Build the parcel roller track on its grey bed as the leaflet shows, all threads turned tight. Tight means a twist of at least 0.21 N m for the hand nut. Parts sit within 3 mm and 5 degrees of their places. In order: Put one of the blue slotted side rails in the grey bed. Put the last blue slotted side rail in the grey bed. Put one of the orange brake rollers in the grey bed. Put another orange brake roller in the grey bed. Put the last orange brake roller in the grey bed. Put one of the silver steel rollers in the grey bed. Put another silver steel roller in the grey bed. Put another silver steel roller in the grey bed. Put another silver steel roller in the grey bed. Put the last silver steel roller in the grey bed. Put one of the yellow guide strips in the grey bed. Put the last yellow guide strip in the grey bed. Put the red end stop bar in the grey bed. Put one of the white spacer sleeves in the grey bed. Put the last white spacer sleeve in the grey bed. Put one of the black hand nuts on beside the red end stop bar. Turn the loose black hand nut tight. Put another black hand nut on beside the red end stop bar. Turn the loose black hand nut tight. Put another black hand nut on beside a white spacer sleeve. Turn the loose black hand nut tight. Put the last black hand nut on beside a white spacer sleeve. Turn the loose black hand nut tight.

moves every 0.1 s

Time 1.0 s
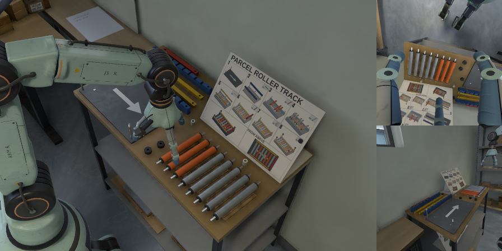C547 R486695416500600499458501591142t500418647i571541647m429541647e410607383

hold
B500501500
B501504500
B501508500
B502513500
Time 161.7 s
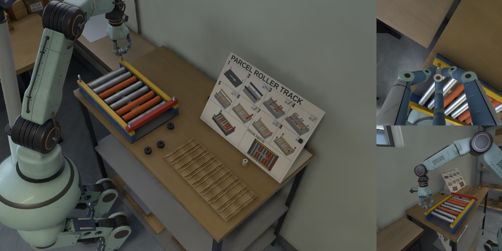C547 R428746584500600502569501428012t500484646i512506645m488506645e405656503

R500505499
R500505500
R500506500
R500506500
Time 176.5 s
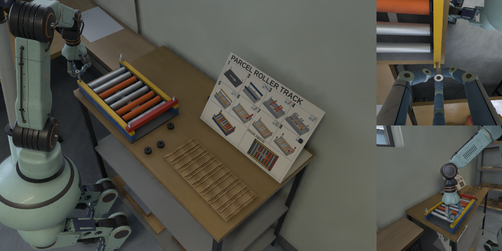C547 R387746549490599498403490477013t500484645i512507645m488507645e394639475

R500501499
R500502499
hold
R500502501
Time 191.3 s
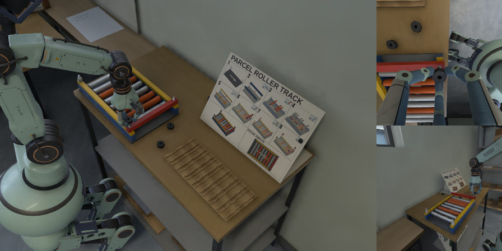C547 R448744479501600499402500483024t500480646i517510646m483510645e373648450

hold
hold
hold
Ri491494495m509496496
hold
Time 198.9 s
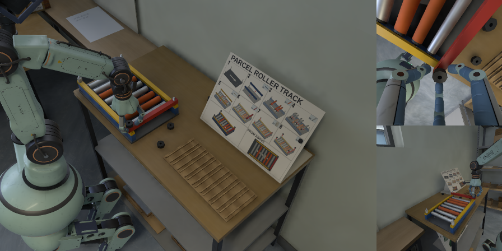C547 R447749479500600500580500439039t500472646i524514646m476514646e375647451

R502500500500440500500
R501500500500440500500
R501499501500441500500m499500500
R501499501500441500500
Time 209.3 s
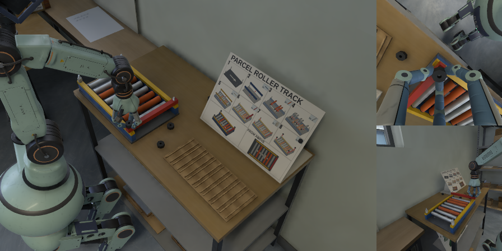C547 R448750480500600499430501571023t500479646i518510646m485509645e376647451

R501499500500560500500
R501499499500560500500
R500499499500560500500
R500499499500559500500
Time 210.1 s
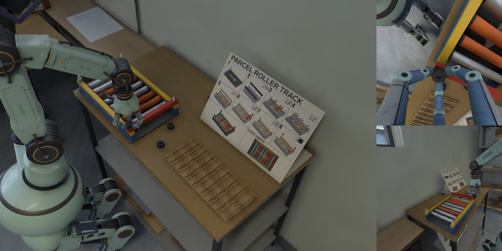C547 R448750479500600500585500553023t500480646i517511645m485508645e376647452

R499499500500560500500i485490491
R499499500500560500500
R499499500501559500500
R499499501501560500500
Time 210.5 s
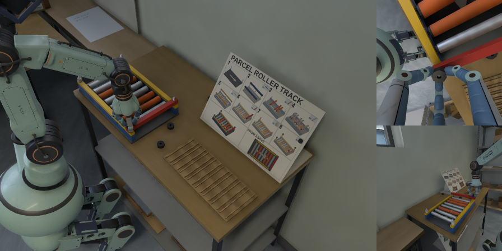C547 R448750478500600500594500466023t500480646i517510645m485508645e375647452

R499499501501560500500
R499499501500559500500
R499499502500560500500
R499499502501560500500i486489491m513492493
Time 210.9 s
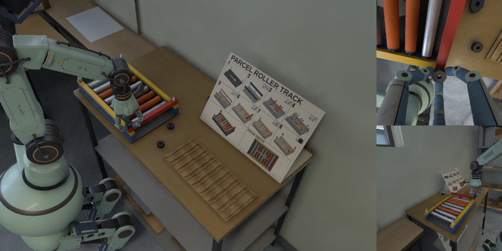C547 R447750479501600500532500405023t500480646i517511645m484509645e375647451

R499499502501559500500
R500499502500560500500
R500499502500560501500
R500499502500558500500
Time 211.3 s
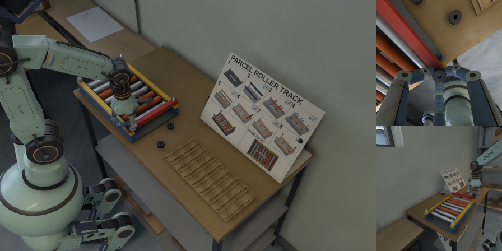C547 R447750479501600500447500415023t500480646i518510645m485509645e375647451

R501499502500551500500i484488490
R501499501500531500500
R501499501500512500500
hold
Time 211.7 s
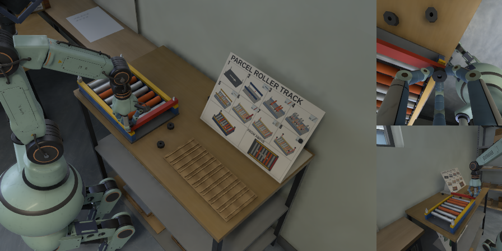C547 R447750479501600499419500442023t500480646i518510645m485509645e375647451

hold
R500499500500497500500t500510496i488491493m509493496
R500499500500491500500t500503499i496497498m503498499
R500499500500471500500t500499500i501500500m499501500
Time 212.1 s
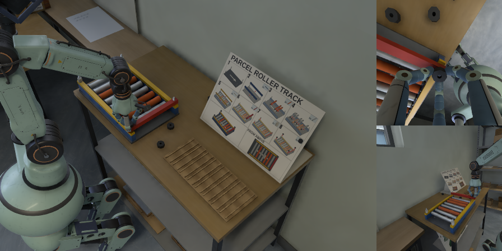C547 R447750479501600499426500433024t500479646i519511646m484509645e375647451

R500499499500451499500t500497500i503501500m498502500
R501499499500442499500t500496500i504501500m496502500
R501500499500441500500
R501501499500441500500t500498500m496502500
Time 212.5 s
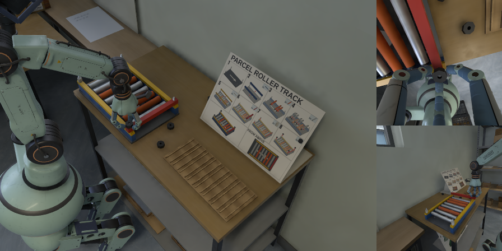C547 R447750479501600500502500400032t500475646i522512646m481511645e374647451

R500500499500440500500t500498500i501501500m496502500
R500500499500441500500t500498501m496502501
R501500499500441500500t500498500i501501500
R502500500500441499500i501501501m498501501
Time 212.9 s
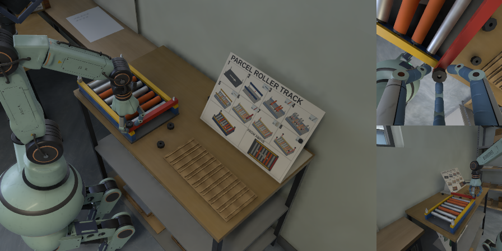C547 R448750479500600500579500439038t500473646i523513646m477513646e375647452

R502500500500440499500t500499500
R501500500500440500500
R501500501499440500500
R501500501500440500500
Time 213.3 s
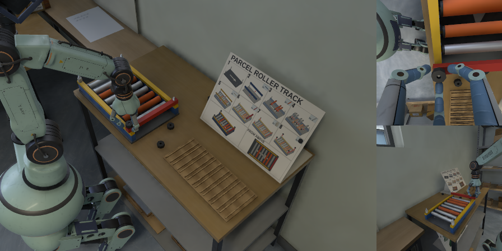C547 R448750479500600500597500524039t500472646i524514647m476514646e376647452

R501500501500440500500
R501500501500441500500
R500500502500440500500
R499500502500441500500
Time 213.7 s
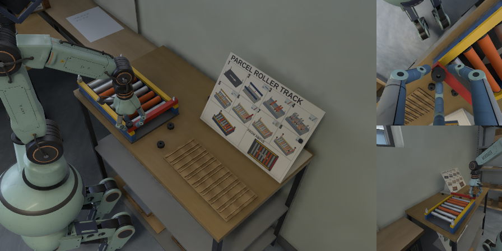C547 R448750479499600500542501591039t500472647i524514647m476514646e377647452

R499500501500441500500
R499499501500440500500
R499499501500440499500
R499500500500440499500
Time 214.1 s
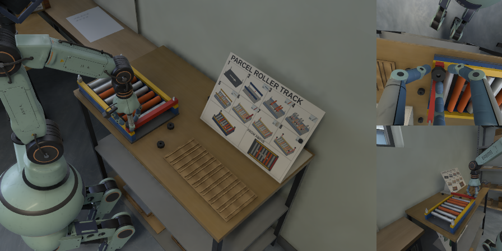C547 R448749480500600499455501589039t500472647i524514647m476514646e376647452

R499500500500441500500
R499500500500441500500
R499500500500441500500
R499500500500443499500
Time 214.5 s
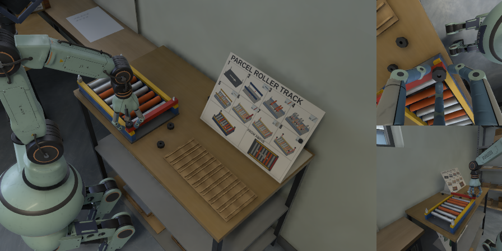C547 R447749480500600499402500521039t500472647i524514647m476514646e376647451

R499500500500449499500
R499500500500468500500
R500500500
hold
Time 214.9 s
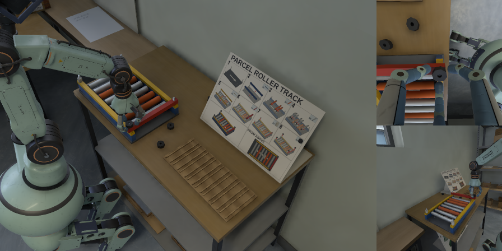C547 R447749480500600499402500483039t500472647i524514647m476514646e375647451

R500500500500500500500
hold
Rt500506500i494497500m505497500
R500500500500502500500t500512500i489494500m510494500
R501500500500508500500t500505500i497498499m503498500
R501500500500528500500t500504498i494496497m506497497
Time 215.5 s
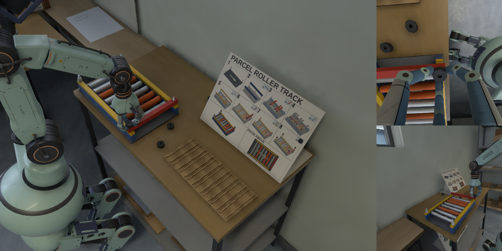C547 R447749480500600499400500493027t500479647i520512647m482510646e375647451

R501500500500549500500t500508495i487492492m510494494
R501500500500558500500t500513493i480489489m516491490
R501500501500560500500i481491490m514492492
R501499500500560500500
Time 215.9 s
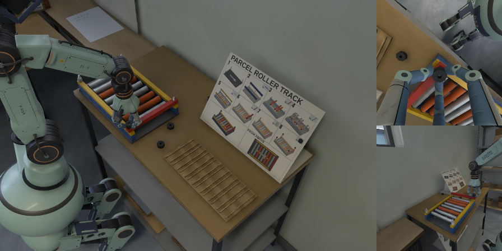C547 R448750480500600499430501571022t500480645i519510646m485508644e376647451

R501499500500559500500m513493493
R500499500500560500500
R500499500500560500500
R500499499500559500500
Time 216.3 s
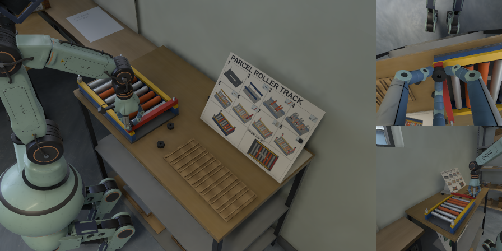C547 R448750479500600499512501599022t500480645i518509646m485507644e377647452

R500499499501560500500
R500499500501560500500
R500499500500560501500
R499500500500559501500
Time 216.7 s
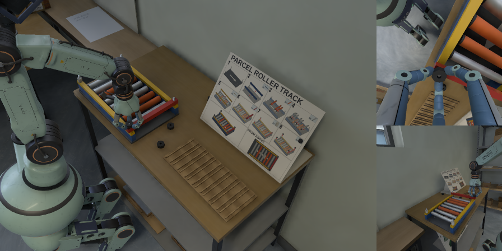C547 R448750479499600500585501553022t500480645i518510646m484507644e376647452

R499499500500560500500
R499499500500560500500m515495493
R499500500500560500500
R499499501501559500500
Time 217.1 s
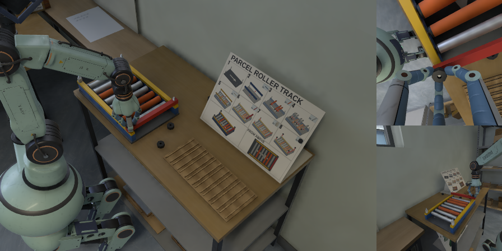C547 R448750478500600500594500467022t500480645i518510646m484508645e376647452

R499499501501559499500
R499500501500560500500
R499499501500560500500
R500499501500559500500
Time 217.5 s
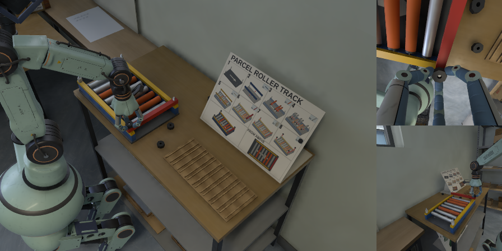C547 R447750479501600500533500406022t500480645i518510646m484508645e374647451

R500500502500560500500
R500500502500560500500
R500499501501560500500
R500499501501558500500
